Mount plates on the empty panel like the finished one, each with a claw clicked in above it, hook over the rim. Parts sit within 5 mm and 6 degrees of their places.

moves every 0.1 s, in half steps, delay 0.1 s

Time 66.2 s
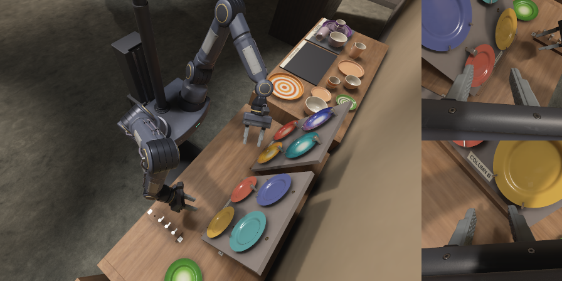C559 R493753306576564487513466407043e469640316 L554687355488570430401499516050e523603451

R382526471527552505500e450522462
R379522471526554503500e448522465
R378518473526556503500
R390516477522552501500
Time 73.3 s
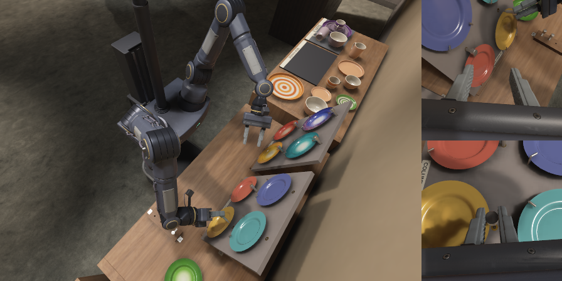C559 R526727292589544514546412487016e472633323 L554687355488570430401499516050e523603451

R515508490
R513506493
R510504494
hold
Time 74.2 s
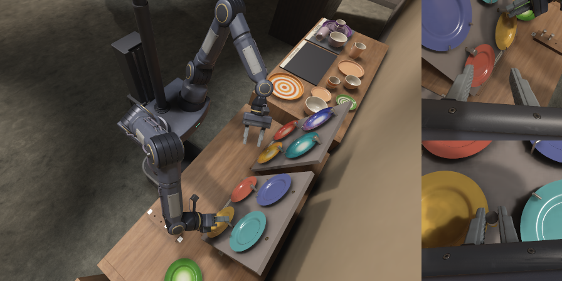C559 R531730288589544513546412487016e474637321 L554687355488570430401499516050e523603451

R511506492
R515508490
R516508488
R518510487 L499498502
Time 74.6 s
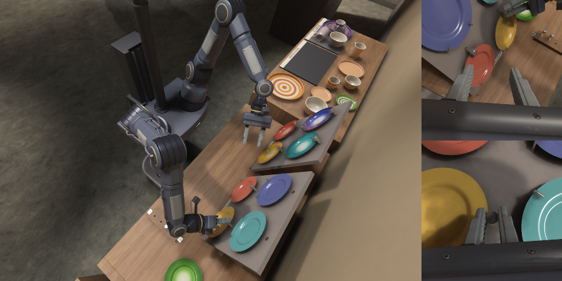C559 R532731287589544514546412487016e475639321 L554687356488570430401499516050e524603451

R523512483
R523512483
hold
hold
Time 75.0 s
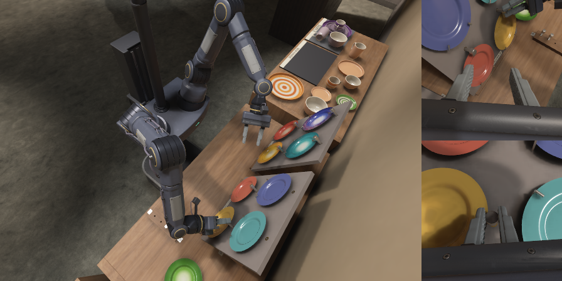C559 R533731287589544516546412487017e476641320 L553686356488570430401500516050e524603451

R508504493499502502500
R496498503500500500500
R495496504
hold
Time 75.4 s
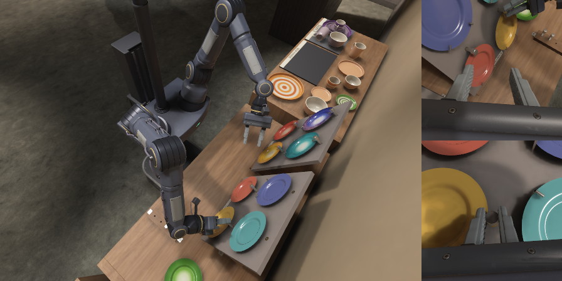C559 R533731287589544516546412487016e475640320 L555687355488571430401499516050e524603451

hold
hold
hold
hold
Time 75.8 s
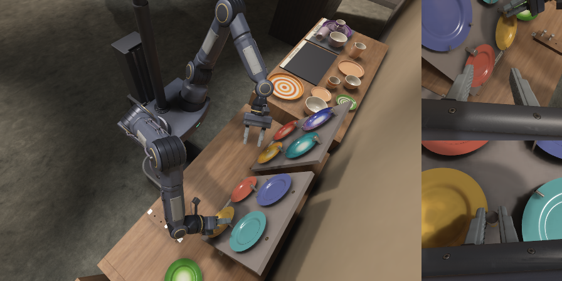C559 R533731287589544516546412487016e475639320 L554687355488570430401499516050e524603451

R497496505500500500510
R497496505500500500507
hold
hold
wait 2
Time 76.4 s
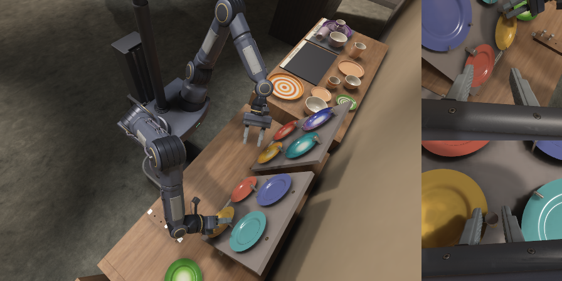C559 R532731287589544516546412487026e475639320 L554687356488570430401499516050e523603451

R489494499500500500520
R470484497
R454476498
R453476500e483482502
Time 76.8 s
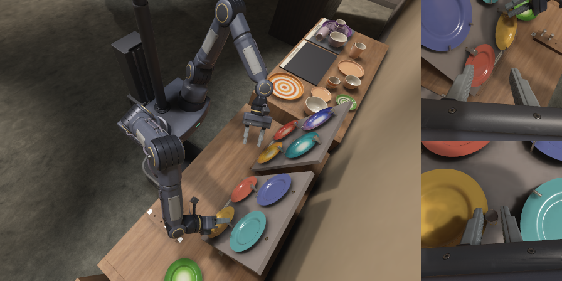C559 R530729287589544516546412487023e473638320 L554687355488570430401499516050e523603451

R464480499
R484490500
R495496502
hold
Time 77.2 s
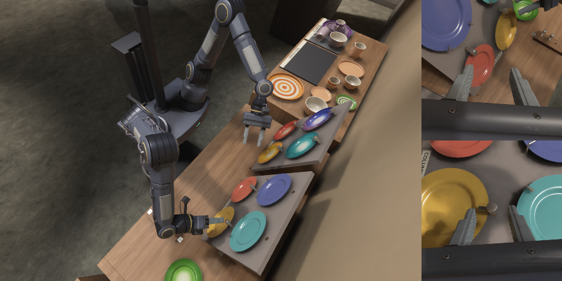C559 R522726286589544516546412487043e470635321 L554687355488570430401499516050e524603451

hold
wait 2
R482500504510508503500
R463504505523516508500
R445520505532528513500
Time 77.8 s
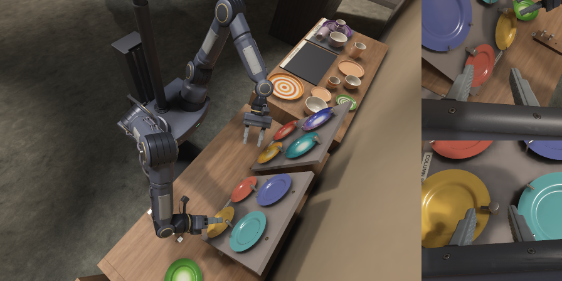C559 R520726287589544514546414481043e470634321 L554687355488570430401499516050e524603451

R437538503538540518500
R431552502539546521500
R431558502539548521500e499510493
R428560500538550518500e499516488
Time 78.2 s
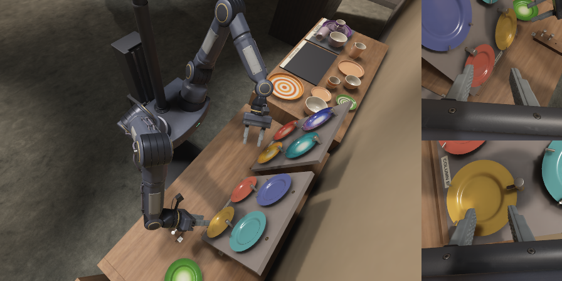C559 R507735287585553502545430445043e466633320 L554687355488570430401499516050e524603451

R425558501537552515500e495518484
R420554500536552513500e489518478
R419550502536552510500e487522477
R416548505536554508500
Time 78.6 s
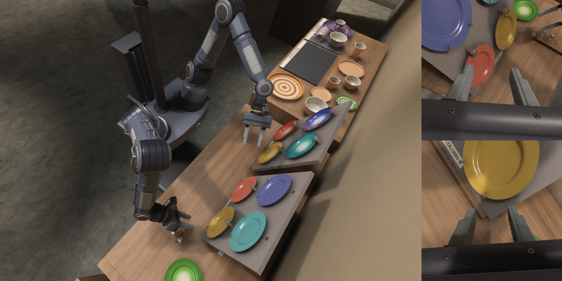C559 R490747287577563487524454415043e465637316 L554687355488570430401499516050e523603451

R416542505534554505500
R413536506532556504500
R413532506531556501500
R416528505530556498500
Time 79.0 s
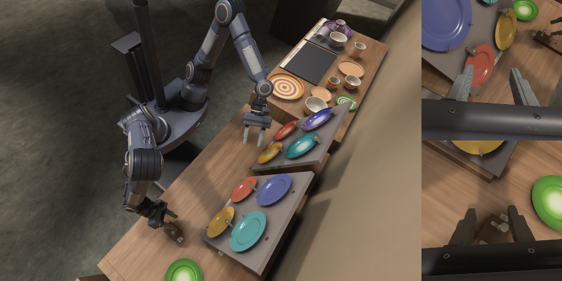C559 R472756288567570475486478403043e460641311 L554687355488570430401499516050e524603451

R422528506530554495500
R444526504523542494500
R467524503516528495500e490524485
R486514501508516498500
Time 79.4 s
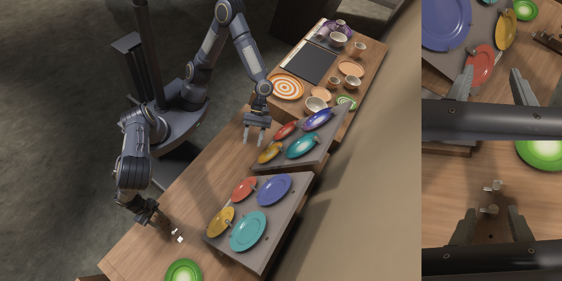C559 R458762288559574467453498412043e452645306 L554687355488570430401499516050e524603451

R497504501
hold
R499498502
R502500501500498500486
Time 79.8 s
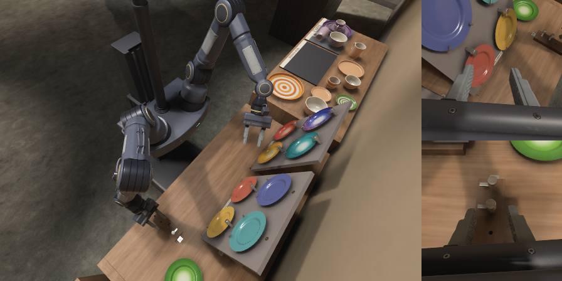C559 R457764288558574466449500414043e451648305 L554687355488570430401499516050e523603451

R511510497500496500500
R521520491500494500500
R526526489500494500500
R524528490500494500500
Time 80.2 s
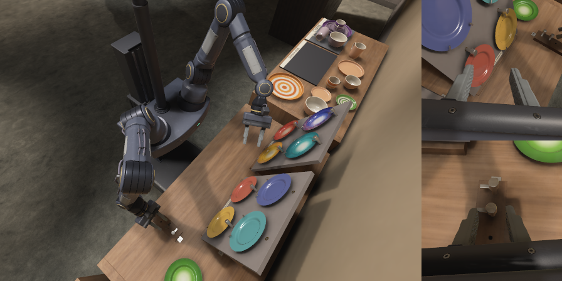C559 R460767287559574468452500413030e453650304 L554687355488570430401499516050e523603451

R518528492
R514524494
R508512498
hold
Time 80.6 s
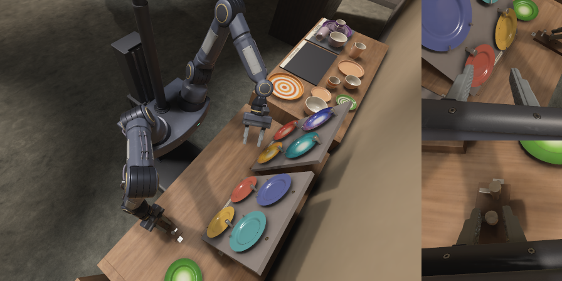C559 R464773285559574469453500412029e455655303 L554687355488571430401499516050e523603451

hold
R499498502500500500470
hold
hold
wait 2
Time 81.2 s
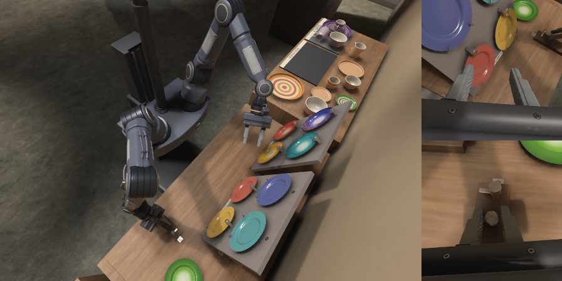C559 R464773285559574469453500412018e455656302 L554687355488570430401499516050e523603451

hold
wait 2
R499476502
R503454504497498501500
R523442512490484506500
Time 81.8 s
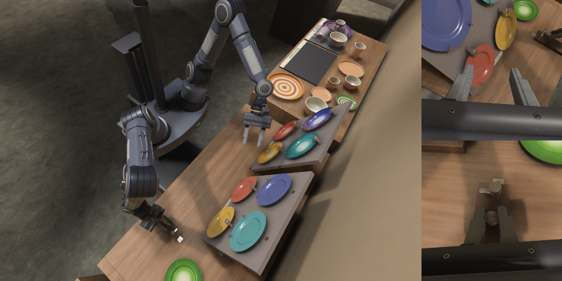C559 R464771284559574469453500412016e455654303 L554687355488571430401499516050e523603451

R548436521482470508500e530436541
R576428532479458505500e542432552
R596422540478450502500e538428561
R604420542479450500500
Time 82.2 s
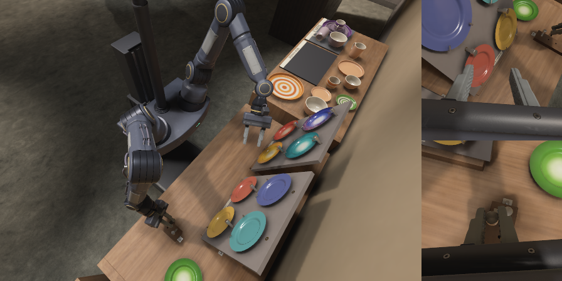C559 R473758288562574473471489405016e460641311 L554687355488571430401499516050e524603451

R604420542480452496500
R604418540479456493500
R604416540477458492500
R604414540477460492500
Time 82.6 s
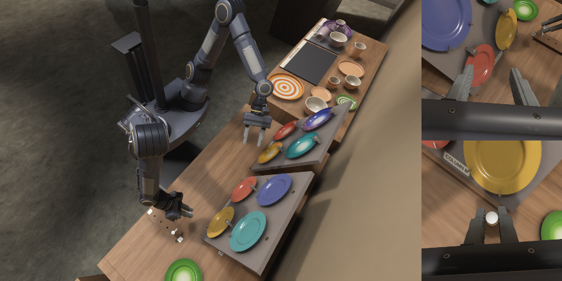C559 R496741297570569485506474404016e464625325 L554687355488570430401499516050e524603451

R602414539476462489500e496454559
R598414537474462489500e494462554
R596412536474464489500e490466549
R596408536473466488500
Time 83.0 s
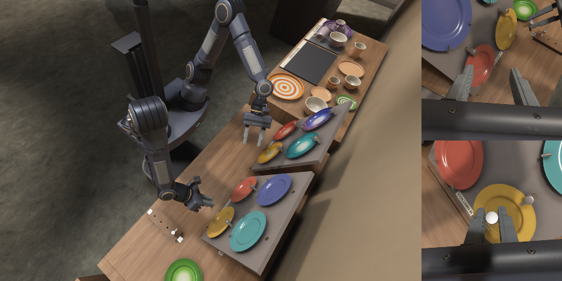C559 R518723305578563495530456416016e463615338 L554687355488570430401499516050e524603451

R596408536473466488500
R596406536471466487500
R595406535470468484500
R592408531470470484500
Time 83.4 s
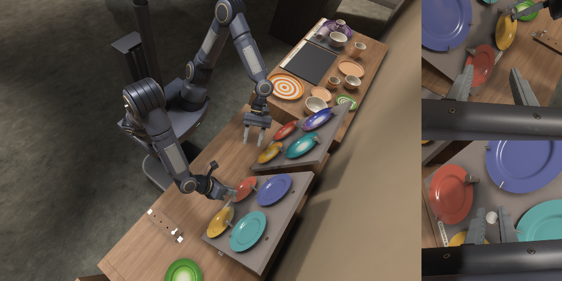C559 R539703312583556503545437437016e460609347 L554687355488570430401499516050e524603451

R592408531468470483500e514496525
R595410530466470484500
R596414529464470483500
R580434520469476486500
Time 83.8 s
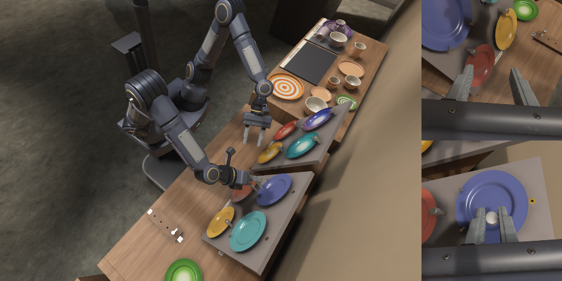C559 R560684318587547511548419465016e462608353 L554687356488570430401499516050e523603451

R562456511474482489500
R534480505485492494500
hold
hold
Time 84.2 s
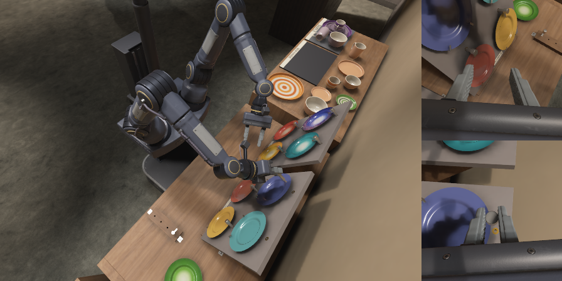C559 R574674321589543514545412487016e467610354 L554687356488570430401499516050e523603451

hold
R497498501
hold
R501500494
R509506480
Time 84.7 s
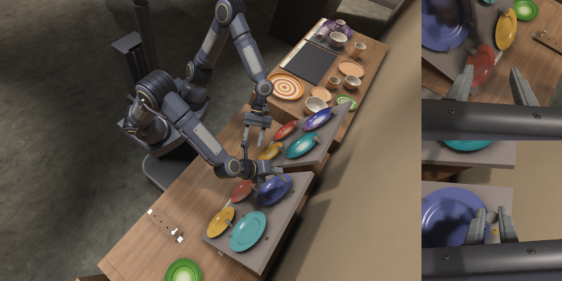C559 R574674321589543514545412487016e467609354 L554687356488570430401499516050e523603451

R516512470
R520514472
R518512480498500499500
R516508488
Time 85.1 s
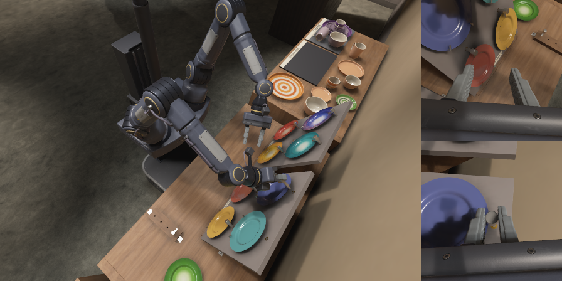C559 R578677315589543514545412487016e472613351 L554687355488570430401499516050e523603451

R512506491
R509506491
R506502494e516510500
hold
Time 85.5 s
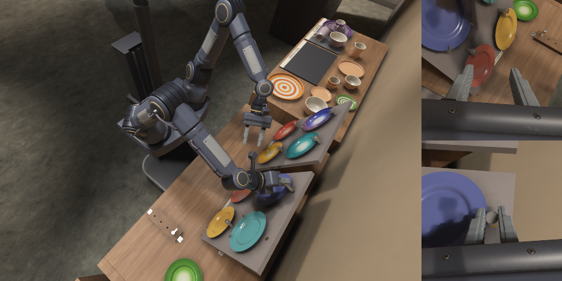C559 R580679313589543514545411488016e475616350 L554687356488570430401499516050e523603451

R499498502
hold
hold
R505502496
R512506491
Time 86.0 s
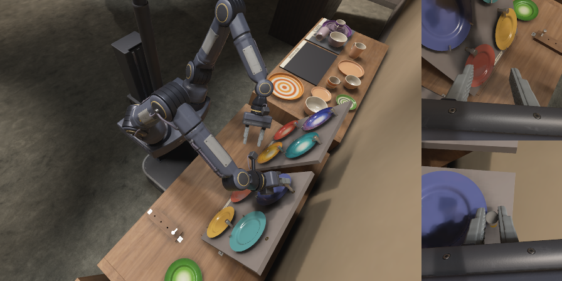C559 R581679313589543514545411488016e476616350 L554687356488570430401499516050e523603451

R515508490
R515508490
R517510486
R522514480
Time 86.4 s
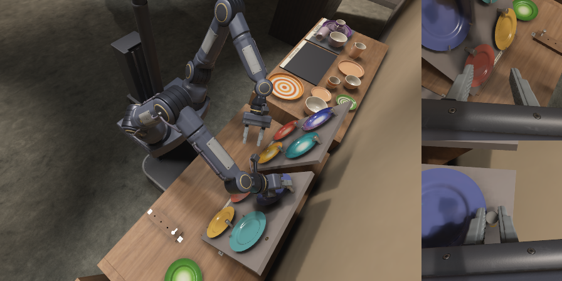C559 R583680311589543515545411488016e479618349 L554686356488570430401500516050e523603451

hold
R522514480498504499500
hold
hold
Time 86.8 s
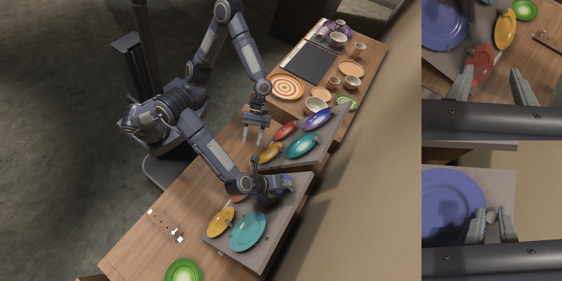C559 R583680311589543516545411488017e480620348 L553686356489570430401500516050e524603451

R508504493498502499500
R496498503500500500500
R495496504
R495496504
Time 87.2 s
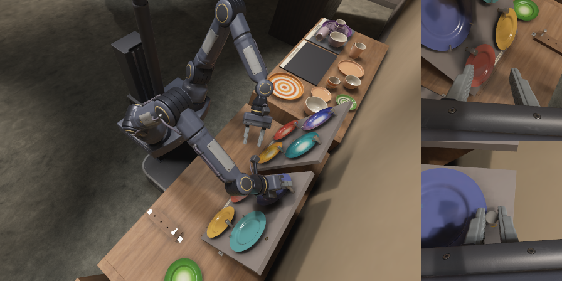C559 R583680311589543517545411488016e479619348 L555687355488570430401499516050e524603451

hold
hold
hold
hold
R496498503
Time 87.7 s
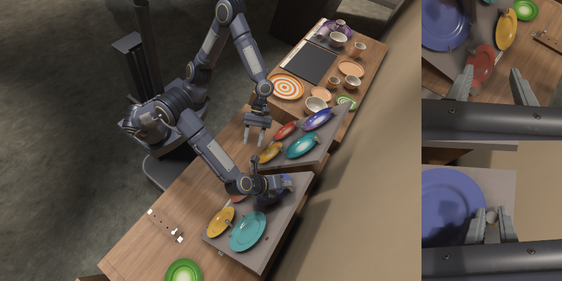C559 R583680311589543516545411488016e478619348 L554687355488570430401499516050e524603451

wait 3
R496498503500500500510
R496498503500500500507
hold
hold
